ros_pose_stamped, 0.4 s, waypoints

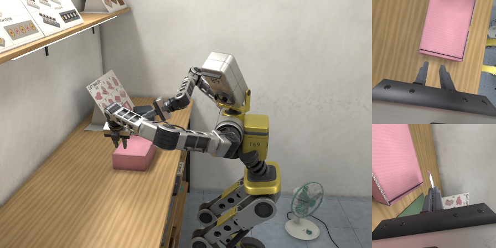R 481 -72 189, 89 9 -44, 43 5 90, 0. L 520 188 147, 5 -40 -91, -100 -4 -4, 28. Base. Camera -35 1635 863, 16 -91 -37, -98 -18 0
right_pose: {position: {x: 0.4812, y: -0.0716, z: 0.1892}, orientation: {x: 0.565, y: 0.631, z: 0.394, w: 0.356}}
right_gripper: {position: 0.0001}
left_pose: {position: {x: 0.5201, y: 0.1881, z: 0.1465}, orientation: {x: 0.702, y: -0.681, z: 0.161, w: 0.131}}
left_gripper: {position: 0.0280}
base: {forward: 0.0000, left: 0.0000, turn_left: 0.000}

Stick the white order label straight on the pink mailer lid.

right_pose: {position: {x: 0.4686, y: 0.0103, z: 0.1900}, orientation: {x: 0.586, y: 0.613, z: 0.382, w: 0.368}}
right_gripper: {position: 0.0002}
left_pose: {position: {x: 0.5200, y: 0.1884, z: 0.1466}, orientation: {x: 0.702, y: -0.681, z: 0.162, w: 0.131}}
